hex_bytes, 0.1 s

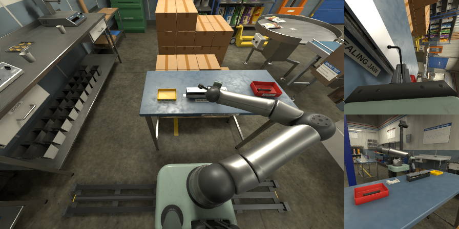R 300 534 598, 40 49 78, 23 -87 43, 4. Base. Camera 633, 0 81 58, 100 0 0

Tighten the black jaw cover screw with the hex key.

80281A8217FF8417E0FFF800800800
